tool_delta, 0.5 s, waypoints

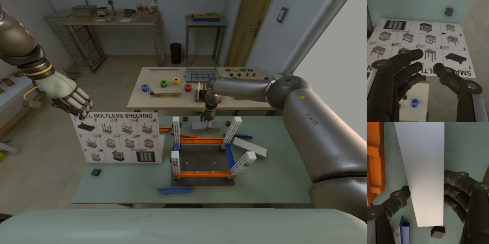R 152 660 498, 0 100 0, -9 0 100, 49, tips 0 -36 145, 23 31 146, 0 31 146, -23 32 147. L -369 325 301, 0 100 0, -100 0 2, 17, tips 0 18 145, 23 -16 146, 0 -16 147, -23 -16 146. Base. Head 0 52. Camera 1444, 0 79 62, 100 0 0

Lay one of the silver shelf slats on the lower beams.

R500499471500500500484t500527492i500484496m500483496r500484496 L500500500500500500501t500500500i500499500m500500500r500500500 B500500500
